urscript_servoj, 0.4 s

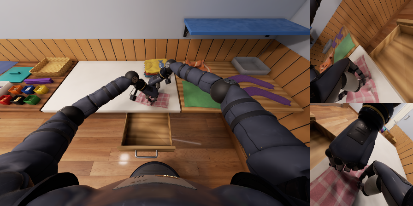R joints 76 9 -89 45 111 -59 -61, 635 2 833, 0 -5 -100, 5 100 -5, 0, tips 16 40 123, 16 55 124, 7 45 63, -10 43 56, -22 42 51. L joints 55 24 -62 83 77 -67 -50, 548 20 832, 15 4 -99, 7 100 5, 0, tips 16 -40 123, 17 -55 125, 7 -45 64, -10 -43 57, -22 -42 52. Torso joints 675. Base. Head 0 53. Camera 124 0 1378, 60 0 -80, 0 -100 0
servoj([1.3213, 0.1657, -1.5554, 0.7933, 1.9370, -1.0352, -1.0707]) # right
rq_move(255) # right
set_thumb([0.016, 0.040, 0.123]) # right
set_index([0.016, 0.055, 0.124]) # right
set_middle([0.007, 0.045, 0.063]) # right
set_ring([-0.010, 0.043, 0.056]) # right
set_little([-0.022, 0.042, 0.051]) # right
servoj([0.9628, 0.4142, -1.0884, 1.4570, 1.3388, -1.1733, -0.8680]) # left
rq_move(255) # left
set_thumb([0.016, -0.040, 0.123]) # left
set_index([0.017, -0.055, 0.125]) # left
set_middle([0.007, -0.045, 0.064]) # left
set_ring([-0.010, -0.043, 0.057]) # left
set_little([-0.022, -0.042, 0.052]) # left
set_torso([0.675])
set_base([0.000, 0.000, 0.0000])
set_head([-0.0016, 0.9306])

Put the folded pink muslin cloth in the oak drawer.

servoj([1.3277, 0.2073, -1.5728, 0.8861, 1.9018, -0.9670, -0.9346]) # right
set_thumb([0.017, 0.052, 0.118]) # right
set_index([0.018, 0.044, 0.120]) # right
set_ring([-0.011, 0.043, 0.056]) # right
set_little([-0.021, 0.041, 0.052]) # right
servoj([0.9677, 0.4197, -1.0806, 1.4132, 1.4125, -1.2128, -1.0340]) # left
set_thumb([0.016, -0.045, 0.121]) # left
set_index([0.017, -0.050, 0.124]) # left
set_little([-0.021, -0.041, 0.051]) # left
